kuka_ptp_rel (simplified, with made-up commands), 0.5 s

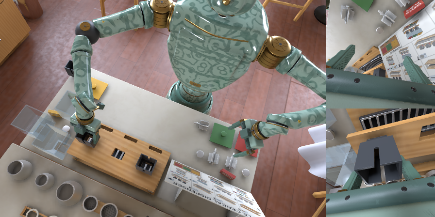R joints 95 50 -100 82 99 -73 55, 612 -341 199, 33 0 -94, -1 100 0, 73. L joints 93 77 -90 131 111 -74 11, 393 244 255, 19 -37 -91, 89 45 0, 110. Torso joints 329. Base. Camera 792 16 1153, -42 -10 -90, -38 92 7

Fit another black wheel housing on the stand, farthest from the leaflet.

R: PTP_REL {A1 -2.73, A2 -1.43, A3 -1.84, A4 -2.71, A5 -2.26, A6 5.09, A7 -1.89}
R: GRIP(63.6)
L: PTP_REL {A1 -0.06, A2 -0.52, A3 -0.08, A4 -0.41, A5 -0.07, A6 -0.04, A7 0.13}
